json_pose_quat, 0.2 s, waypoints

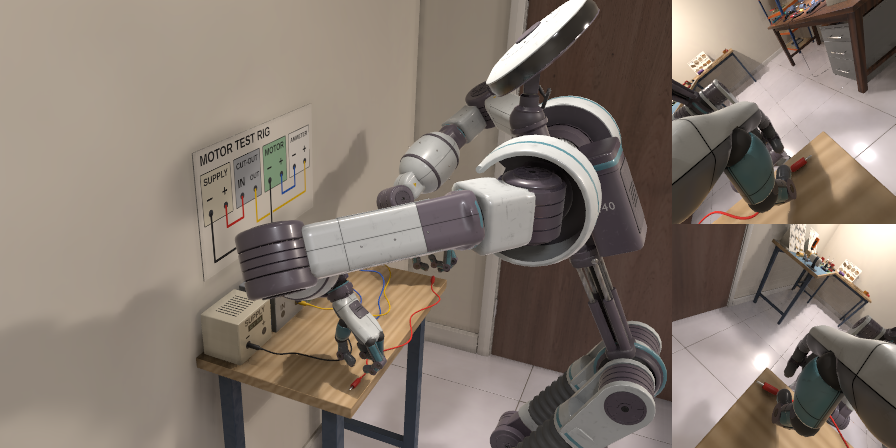R 398 -291 39, 0 0 -100, -97 -24 0, 11, tips 24 36 133, 26 80 135, 9 55 92. L 389 232 38, 0 0 -100, 98 -18 0, 10, tips 24 -36 133, 26 -80 135, 9 -54 93. Base. Camera -127 1365 931, 42 -82 -40, -89 -45 0
{"right": {"position": [0.398, -0.291, 0.039], "rotation": [0.001, 0.788, -0.615, 0.003], "gripper": 0.011, "thumb": [0.024, 0.036, 0.133], "index": [0.026, 0.080, 0.135], "middle": [0.009, 0.055, 0.092]}, "left": {"position": [0.389, 0.232, 0.038], "rotation": [0.001, -0.767, -0.642, 0.001], "gripper": 0.010, "thumb": [0.024, -0.036, 0.133], "index": [0.026, -0.080, 0.135], "middle": [0.009, -0.054, 0.093]}, "base": [0.000, 0.000, 0.000]}

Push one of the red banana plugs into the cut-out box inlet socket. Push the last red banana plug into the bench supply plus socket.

{"right": {"position": [0.398, -0.291, 0.023], "rotation": [-0.003, 0.786, -0.619, 0.001], "gripper": 0.007, "thumb": [0.024, 0.038, 0.132], "index": [0.026, 0.078, 0.134], "middle": [0.009, 0.054, 0.092]}, "left": {"position": [0.390, 0.234, 0.023], "rotation": [0.001, -0.742, -0.671, 0.001], "gripper": 0.009, "thumb": [0.024, -0.037, 0.133], "index": [0.026, -0.079, 0.135]}}
